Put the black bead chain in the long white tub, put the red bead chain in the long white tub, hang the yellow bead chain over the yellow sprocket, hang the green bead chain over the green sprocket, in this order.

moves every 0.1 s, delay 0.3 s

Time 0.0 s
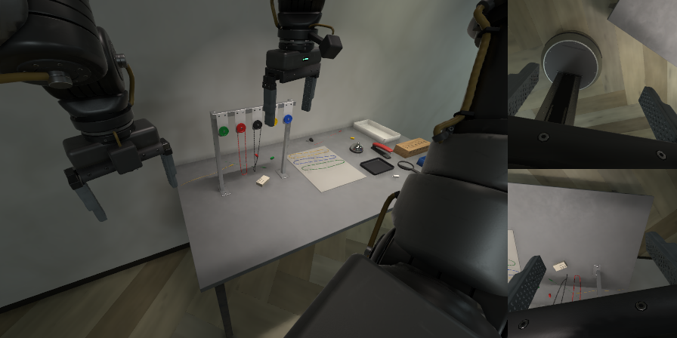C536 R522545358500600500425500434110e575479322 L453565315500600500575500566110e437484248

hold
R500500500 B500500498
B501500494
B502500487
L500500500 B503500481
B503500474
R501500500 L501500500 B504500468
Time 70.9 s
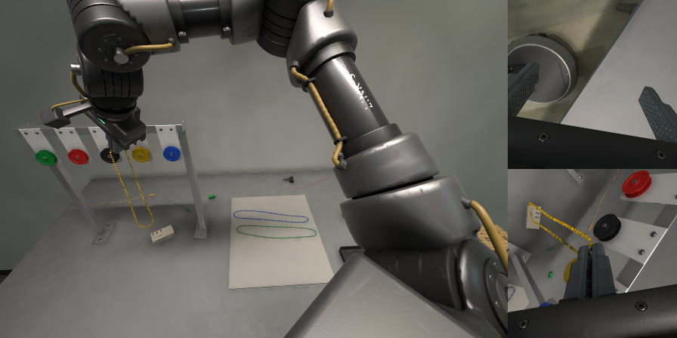C536 R423562353454582534427443538003e515497341 L373597243500600500464500593110e366509185

R520498501
R520498500
R520499500
R520500501
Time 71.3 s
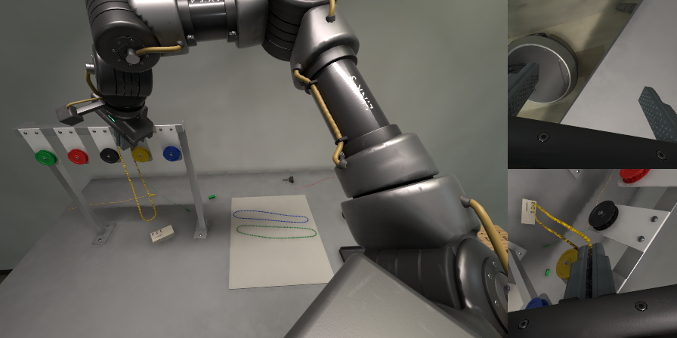C536 R426562357453582534427443538003e519498343 L373597243500600500464500593110e366509184

R520503501
R519506500
R517508499e514501504
R514509500e512501503
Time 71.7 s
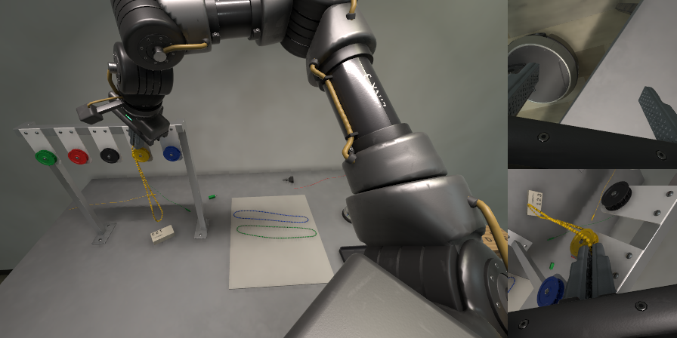C536 R434562357453581534427442538003e526498345 L373597243500600500464500593110e366509184

R509507500
hold
hold
hold
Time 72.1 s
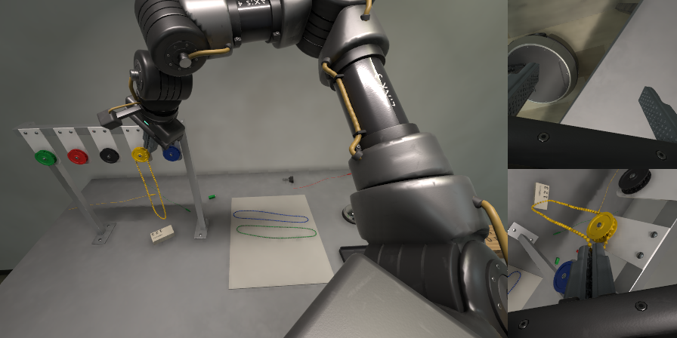C536 R441565357453581534427442538003e532498347 L373597243500600500464500593110e366509184

hold
hold
hold
hold
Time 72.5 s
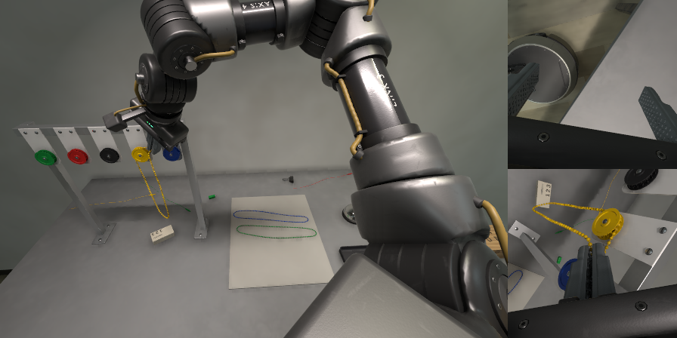C536 R442566357453582534427443538003e533498347 L373597243500600500464500593110e366509184

R500500500500500500513
hold
hold
hold
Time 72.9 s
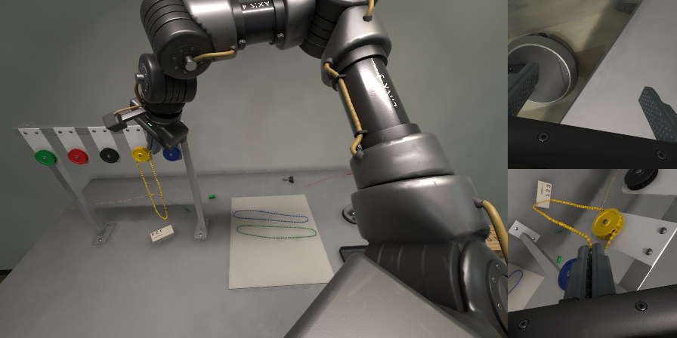C536 R442566357453582534427443538003e533498347 L373597243500600500464500593110e366509184

R501499499
R506497492
R513494483
R523493475498502499500
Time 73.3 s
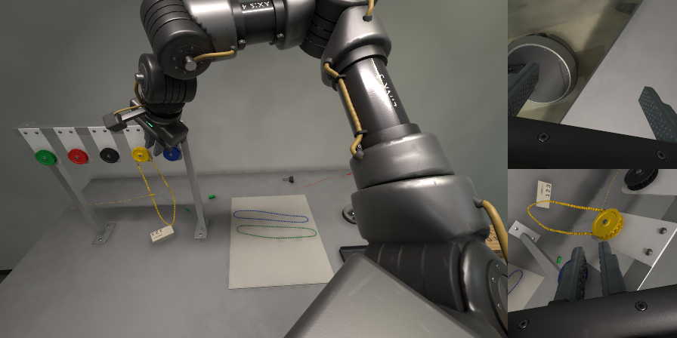C536 R442566357453582534427443538016e533498347 L373597243500600500464500593110e366509184

R532496470496504496500
R539507472491510492500
R543519479487515489500e506493495
R545528486484519487500
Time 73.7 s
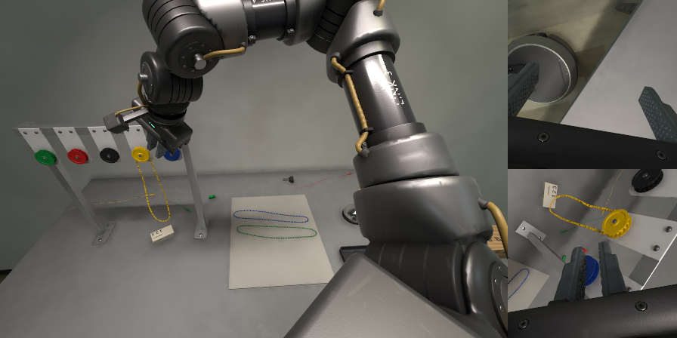C536 R447564351454582534427443539016e536496346 L374597243500600500464500593110e367509184

R545532491483520487500
R544539498484521488500
R542544507487521490500
R537549516490520493500
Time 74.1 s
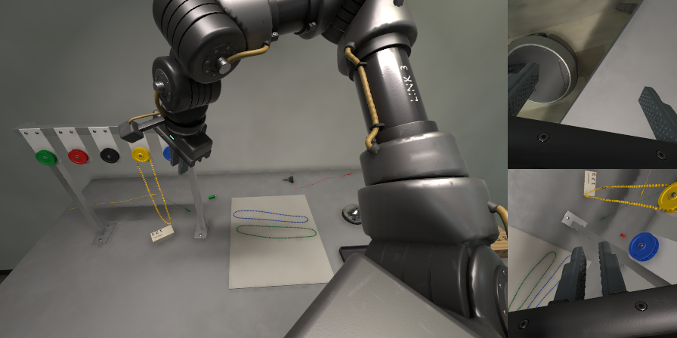C536 R463570342471592527430460559016e540493345 L373597243500600500464500593110e366509185

R531550523493519496500e515533522
R528552527494518498500e516535520
R527551528495518499500
R527550527495518498500
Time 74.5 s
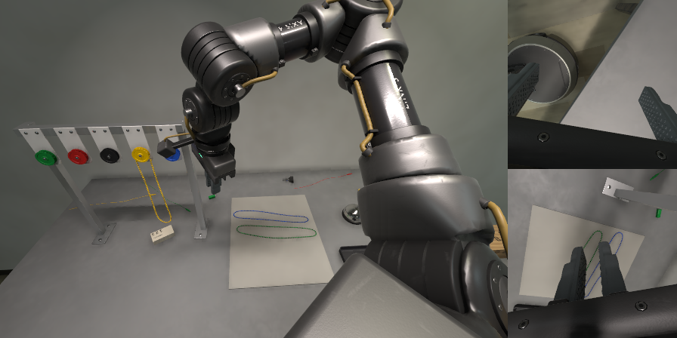C536 R478584343488598516444480581016e544503352 L373597243500600500464500593110e366509184

R527550528496518498500
R526551528496517498500
R526551528496517499500e517534510
R526549527496517499500
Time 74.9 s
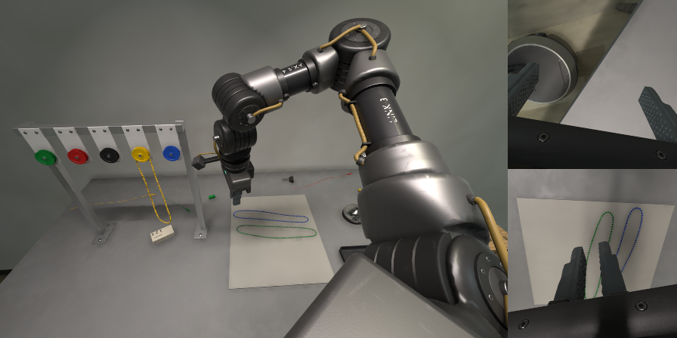C536 R491607355495599509470490595016e551517360 L373597243500600500464500593110e366509184

R525546526496516499500e518538507
R519536520497512499500
R514526514498509499500
R507513507500505500500
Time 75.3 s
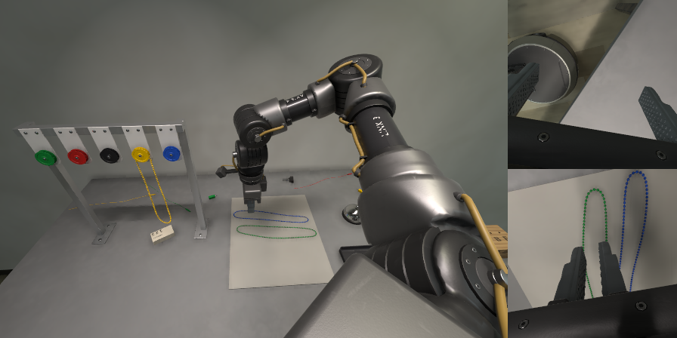C536 R502628366499600503493497600016e557532364 L373597243500600500464500593110e366509184

R502504502
hold
hold
hold
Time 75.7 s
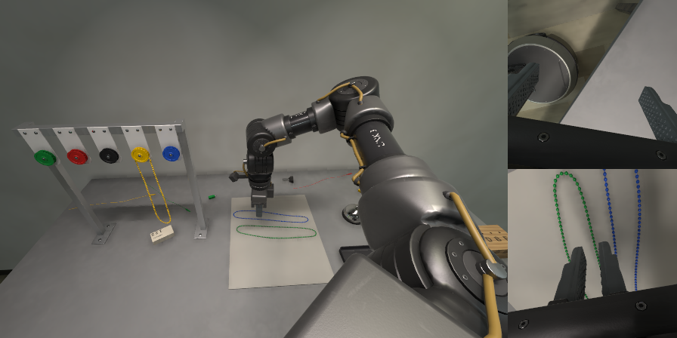C536 R508640372500600500507500600016e561541365 L373597243500600500464500593110e366509184

R500509500
R500519499
R500528498e498522503
R500531498500499500500e496527502
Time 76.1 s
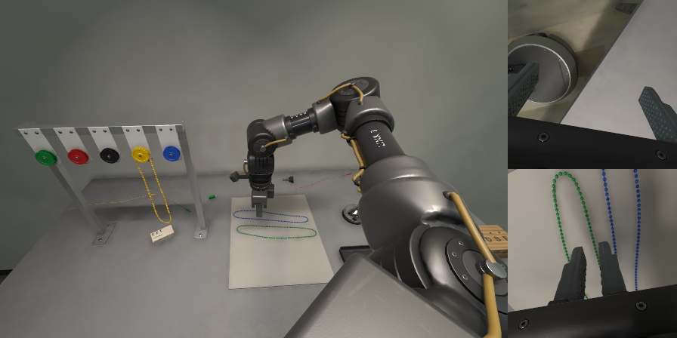C536 R508640372500600500507500600016e561542365 L373597243500600500464500593110e366509184

R501528499
R500521500
R499514500
R500513499
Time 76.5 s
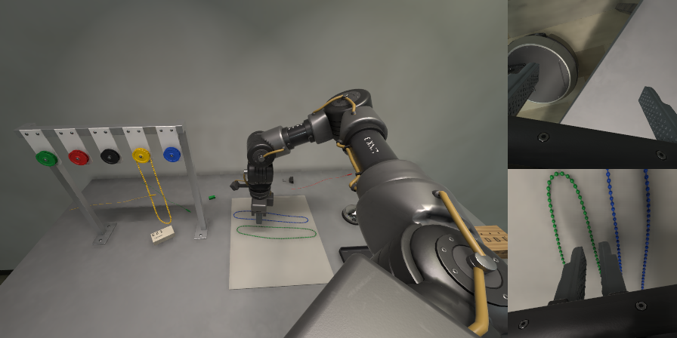C536 R508650372500600500507500600016e559549366 L373598243500600500464500593110e366509184

hold
R500503500
hold
hold
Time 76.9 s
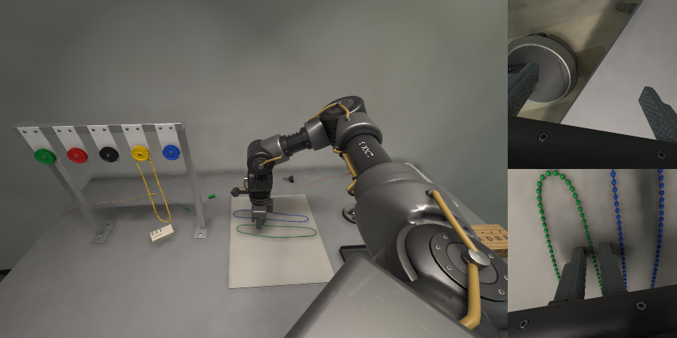C536 R508656372500600500506500600016e558553367 L373596243500600500464500593110e367508184

R500502500500500500484
hold
hold
hold
hold
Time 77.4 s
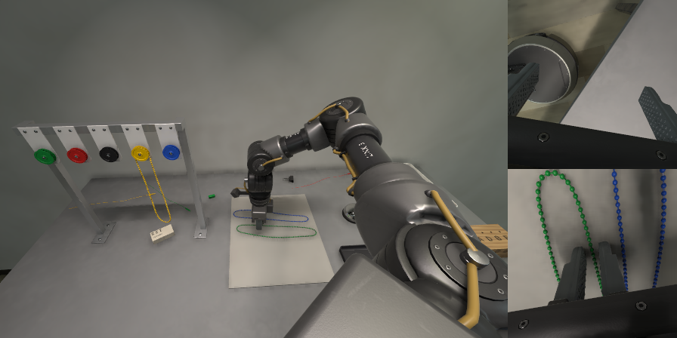C536 R507656372500600500506500600012e558553367 L373596243500600500464500593110e367508184

hold
R500500501
R500498501
R500493501
R500487500501498501500
R500480499503496501500
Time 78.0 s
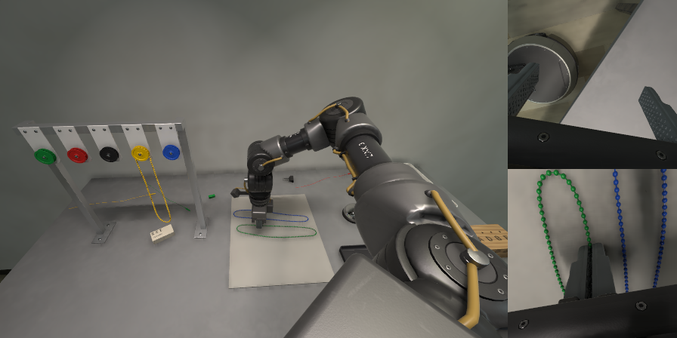C536 R508656372500600500506500600003e558553367 L373596243500600500464500593110e367508184

R501473500505494502500
R500466500506491503500
R500459500508488504500
R500452500510485504500e521474493
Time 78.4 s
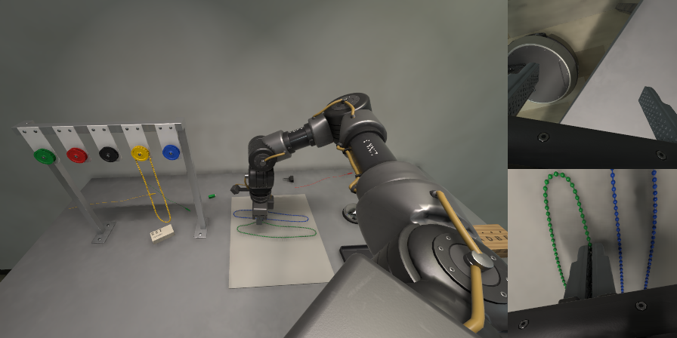C536 R507650372499600503503497600003e560550366 L373596243500600500464500593110e367508184

R500447499511483505500e525473491
R500442499513480506500
R500440500515478507500
R500438500517477507500
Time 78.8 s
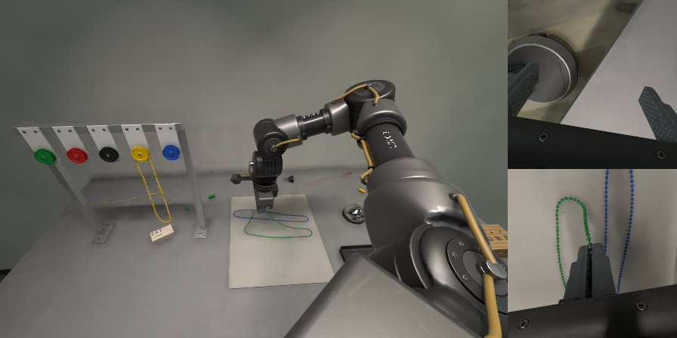C536 R508636372493599513488487598003e568542364 L373596243500600500464500593110e367508184

R499438500517477507500
R496441498515478506500e531490485
R492443495513479505500e523487486
R486448490511481504500e510479488
